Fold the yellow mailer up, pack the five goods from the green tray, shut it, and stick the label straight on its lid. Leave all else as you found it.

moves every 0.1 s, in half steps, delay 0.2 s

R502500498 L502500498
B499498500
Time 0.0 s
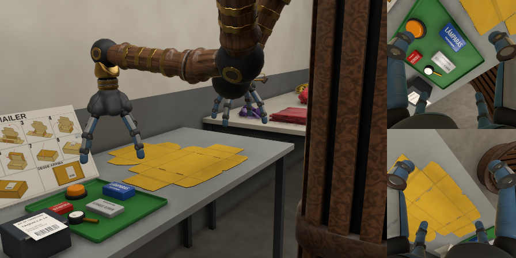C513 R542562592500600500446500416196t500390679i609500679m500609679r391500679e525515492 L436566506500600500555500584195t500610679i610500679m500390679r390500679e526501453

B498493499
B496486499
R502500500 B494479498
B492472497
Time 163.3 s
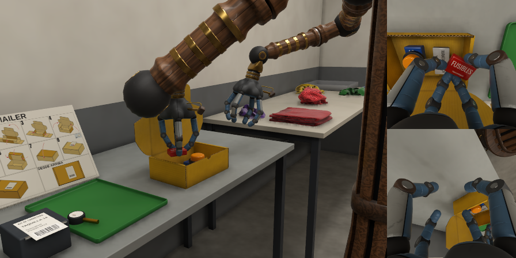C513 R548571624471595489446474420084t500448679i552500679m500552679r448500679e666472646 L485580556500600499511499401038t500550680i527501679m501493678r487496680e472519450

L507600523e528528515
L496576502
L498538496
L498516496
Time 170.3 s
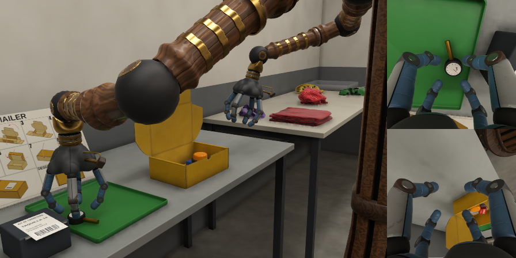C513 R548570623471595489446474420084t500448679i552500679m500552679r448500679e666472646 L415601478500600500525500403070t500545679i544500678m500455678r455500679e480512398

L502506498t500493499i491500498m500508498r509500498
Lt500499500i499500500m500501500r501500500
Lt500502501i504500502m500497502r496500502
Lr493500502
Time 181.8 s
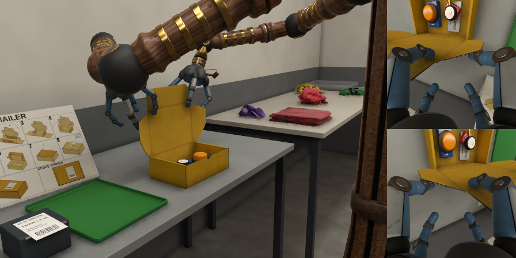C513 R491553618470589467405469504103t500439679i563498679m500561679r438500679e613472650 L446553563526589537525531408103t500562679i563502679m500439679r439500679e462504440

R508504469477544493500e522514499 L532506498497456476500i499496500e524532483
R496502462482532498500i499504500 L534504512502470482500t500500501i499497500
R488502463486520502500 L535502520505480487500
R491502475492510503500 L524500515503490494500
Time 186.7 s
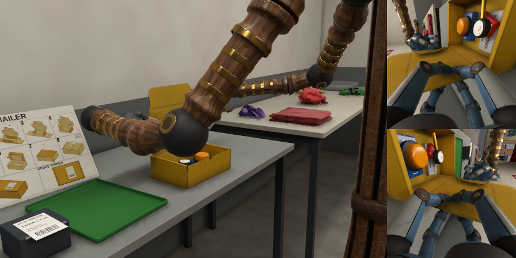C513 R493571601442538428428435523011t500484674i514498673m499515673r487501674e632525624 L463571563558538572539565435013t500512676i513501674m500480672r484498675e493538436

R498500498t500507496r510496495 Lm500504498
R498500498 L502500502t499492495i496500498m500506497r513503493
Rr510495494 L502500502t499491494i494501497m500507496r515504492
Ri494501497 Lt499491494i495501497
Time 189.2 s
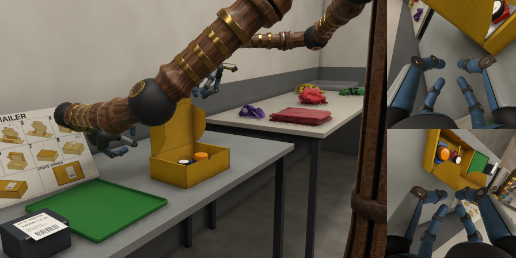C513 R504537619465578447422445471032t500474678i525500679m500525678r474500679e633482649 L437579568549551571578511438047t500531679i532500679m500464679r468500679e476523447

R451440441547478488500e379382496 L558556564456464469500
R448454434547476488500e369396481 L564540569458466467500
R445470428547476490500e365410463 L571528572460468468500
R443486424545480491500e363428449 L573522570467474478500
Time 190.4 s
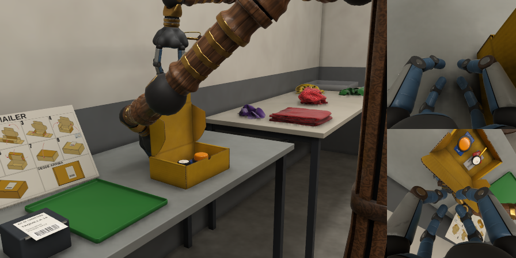C513 R475519586490599509437501423034t500473679i526500679m500527679r473500679e569437635 L473602607546568556585448493044t500532679i532500679m500468679r468500679e481522476

hold
R502500498
R504498498 L504496498
hold
hold
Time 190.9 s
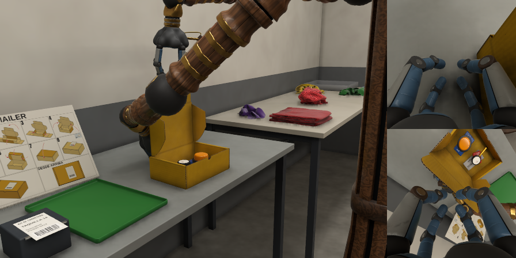C513 R475519586489599509437500423034t500473679i526500679m500527679r473500679e569437635 L472601607546568557585448493044t500532679i532500679m500468679r468500679e481523476

R502500498t500502500i498500500m500498500r497500500
Rt500505501i496500500m500496500r496500500
Rt500505501i496500500m500496500r492500503
Rt500506500i496500500m500496500r491500503
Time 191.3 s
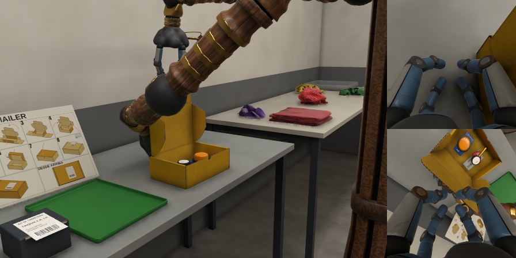C513 R475519585489599509437500423032t500474679i526500679m500526679r472500679e570437635 L473601607546568557585448493044t500532679i532500679m500468679r468500679e481523476

Rt500506500i496500500m500496500r491500503
Rt500506500i496500500m500496500r491500502
Rt500506500i496500500m500496500r491500502
Rt500505499i496500500m500496500r492500502
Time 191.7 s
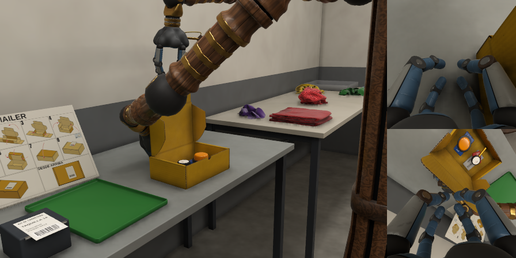C513 R475519585489599509437500423019t500482680i521500679m500521679r462500682e570437635 L473601607546568557585448493044t500532679i532500679m500468679r468500679e481523476

Rt500503499i496500500m500496500r492500501
Ri496500500m500496500r493500501
Ri496500500m500496500r493500501
Ri496500499m500496499r493500500
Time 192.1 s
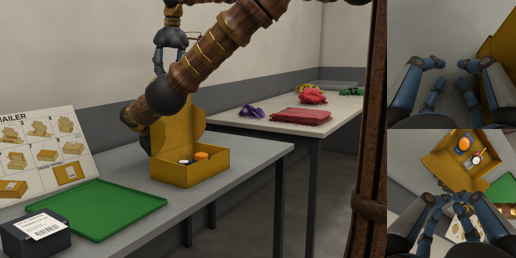C513 R475519585489599509437500423009t500488679i516500679m500516679r452500684e570437635 L473601607546568557585448493044t500532679i532500679m500468679r468500679e481523476

Ri495500499m500497500r494500500
Ri495500498r494500500
R502508498i494500498r493500500
R502514500i495500498r494500500
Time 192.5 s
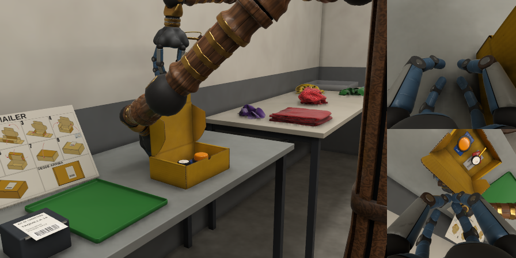C513 R475519585489599509437500423006t500488679i513500679m500513679r444500684e570437635 L473601607546568557585448493044t500532679i532500679m500468679r468500679e481523476

R502516500r494500499
R502516498500502500500r494500499
R504518498r493500499
R507520495r492500500
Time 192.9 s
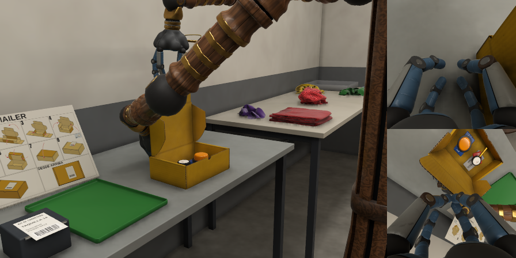C513 R475522586490599509437500423006t500488679i512500679m499513680r437500684e569439635 L473601607546568557585448493044t500532679i532500679m500468679r468500679e481523476

R524514481r492500500
R544510465r493500499e511496507 L504498498
R551516458r494500499e511496507 L507498495
R550522460r494500499 L509500493500502500500
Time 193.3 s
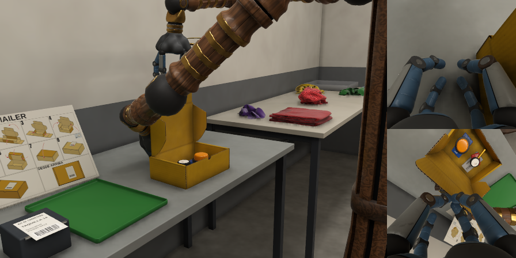C513 R479524583489599509436500423005t500488679i511500679m499512679r428500683e570441636 L473601607546568557585448493044t500532679i532500679m500468679r468500679e481523476

R546528464r493500499 L511500491
R543534469500500500500r493500499 L511500493
R537542474509500509500t500500501r493500499 L505500495
R531546476518500520500r494500498e494496497
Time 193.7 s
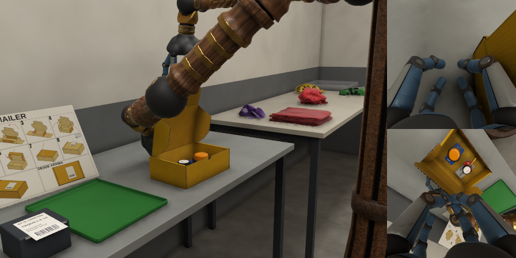C513 R489526574489599509436500423004t500488679i511500679m499512679r420500682e572440637 L475601605547568556585448492044t500532679i532500679m500468679r468500679e481524474

R526546481528500533500e480478486
R522540483535500542500t500499500r494500498e465490476
R517526488526500531500t500498499r493500498e469508479
Rr495500499e487506491
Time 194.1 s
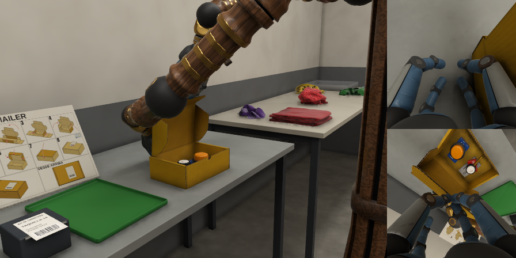C513 R494535570470592525436500423004t500488679i512500679m499512679r414500680e570439636 L475601605547568556585448492044t500532679i532500679m500468679r468500679e482524473

R502504500t500499500
Rt500501500
hold
R502510502498500496500t500502500
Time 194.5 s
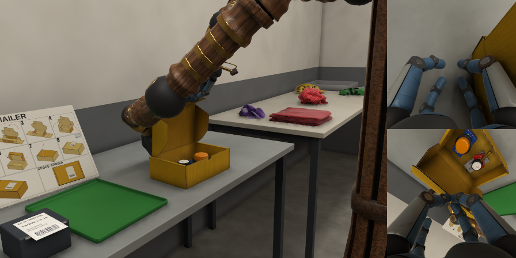C513 R495536569461587531436500423005t500486679i511499679m499511679r408500679e566439633 L475601605547568556585448492044t500532679i532500679m500468679r468500679e482524473

R502522502493500491500
R497530506481500474500t500503500 L502500500
R489534511467500458500t500501500
R484532516458502449500
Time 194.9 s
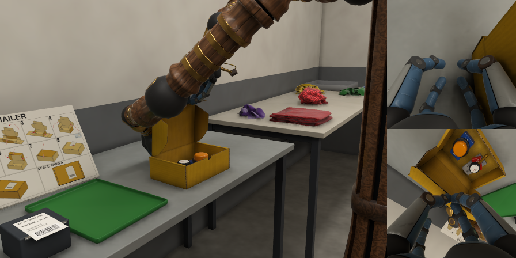C513 R496539568467590527437500423005t500488679i511500679m499512679r408500679e567441634 L475601605547568556585448492044t500532679i532500679m500468679r468500679e482524474

R482530516453502445500t500499500
R485526512454500449500e489560491
R489520507461500456500e478558482 Le500500500
R504524496472500467500e478552480
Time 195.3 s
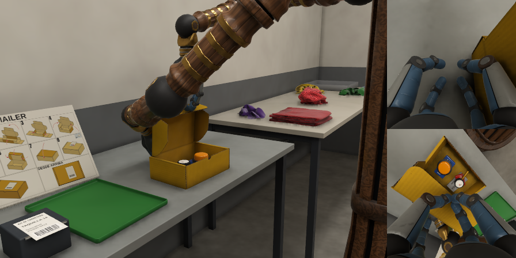C513 R494546570505600497436501423005t500488679i511500679m500512679r408500679e569449636 L475601605547568556585448492044t500532679i532500679m500468679r468500679e482524473

R520530482481500478500e488546487
R518522484491500489500t500501499e497526494
hold
hold
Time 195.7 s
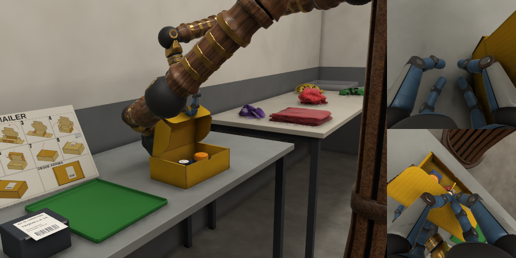C513 R496551568527594478436500423005t500487679i512500679m500511679r408500679e566459633 L475601605547568556585448492044t500532679i532500679m500468679r468500679e482524473

R502502500
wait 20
R515520488507500509500
R529536476514500516500
R533540474516500518500
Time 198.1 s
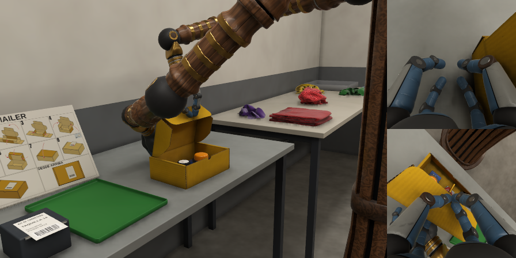C513 R496552568527594478436500423005t500487679i512500679m500511679r408500679e566461632 L475601605547568556585448492044t500532679i532500679m500468679r468500679e482524473

R529540476516500520500e509494507
R527542477516500520500e504496504
R528542479516500520500r503500501e502500502
R526538481514500518500r504500501e498502498
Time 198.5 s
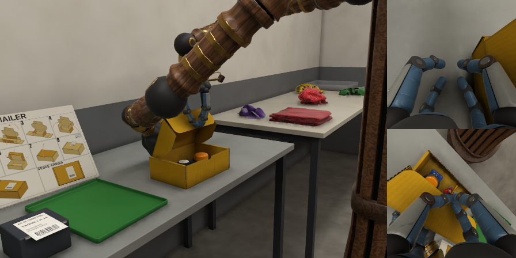C513 R502561563512599491436500423005t500487679i512500679m500512679r407500679e568460635 L475601605547568556585448492044t500532679i532500679m500468679r468500679e482524473

R522536483512500515500r505500501
R520538484512500515500r507500501
R518542484512500515500r509499501
R516542486512500513500
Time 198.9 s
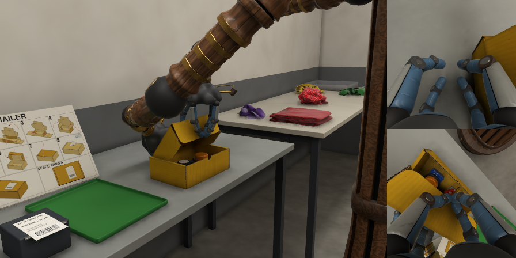C513 R507569560498600502436500423005t500487679i511500679m500512679r406500679e568460634 L475601605547568556585448492044t500532679i532500679m500468679r468500679e482524473

R513538488509500511500r507499502
R509524493505500505500r505500502
Rr502501502
Rr500502501
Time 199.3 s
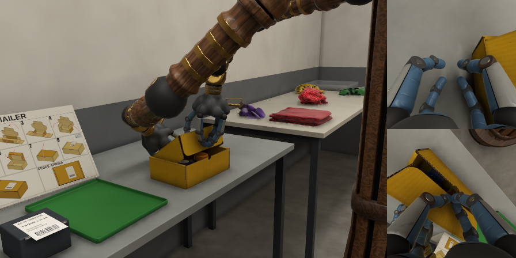C513 R509577557487599510437500423006t500487679i511500679m500512680r410499679e566465632 L475601605547568556585448492044t500532679i532500679m500468679r468500679e482524473

Rm500499499r499502501
Rr499503500
R500504502500500500500r499502499
R502510500502500502500r499501498
R504516500502500502500t500500501r498500498e493502495
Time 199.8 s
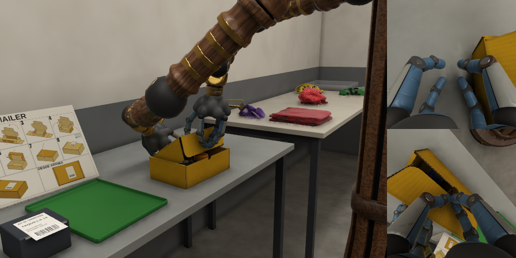C513 R510577557487599510436500423006t500488679i511500679m500513679r407501680e566466632 L475601605547568556585448492044t500532679i532500679m500468679r468500679e482524473

R504518498502500504500r500498499e493506493
R504518498504500504500r503497500e495512495
R504518498504500504500r506496502
R502516500t500500499r505496502
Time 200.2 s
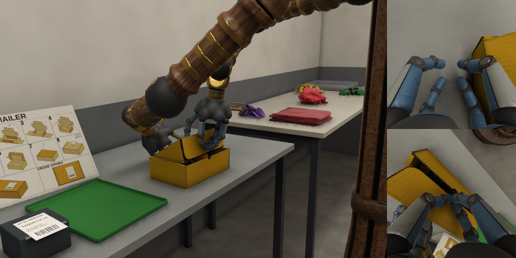C513 R510580556484598512436499423006t500488679i511500679m500513679r405501677e565467631 L475601605547568556585448492044t500532679i532500679m500468679r468500679e482524473

R502510502t500501498r503496502
Rt500501498r503497503
Rr504499502
Rt500501500r507501502
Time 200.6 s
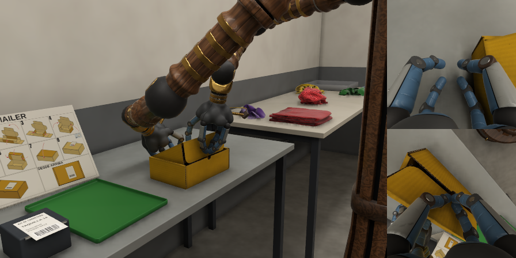C513 R511582556482597514437500423006t500487679i511500679m500513679r405499678e564469630 L475601605547568556585448492044t500532679i532500679m500468679r468500679e482524473

Rr509502502
R500504504495500493500t500501501r509504502
R498504504490500487500r509504501
R498502502t500501501r507504501
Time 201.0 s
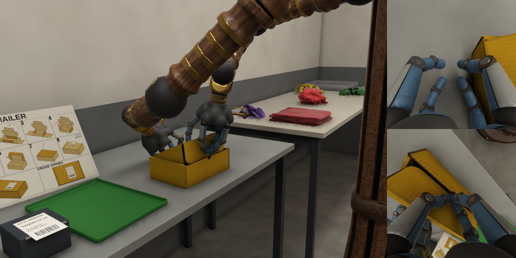C513 R511583556482597514437500423006t500488679i511500679m500513679r405499679e564469630 L475601605547568556585448492044t500532679i532500679m500468679r468500679e482524473

hold
Rr505502500
Rt500500499r504501500
R500502500498500496500
R502504498495500495500
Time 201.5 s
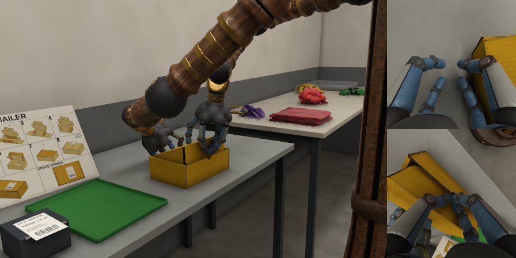C513 R511583556486598511436500423006t500488680i511500679m500513679r407501679e565469631 L475601605547568556585448492044t500532679i532500679m500468679r468500679e482524473

R504506498491500489500
R506500497481498478500
R506492497474498469500
R502488498472500465500
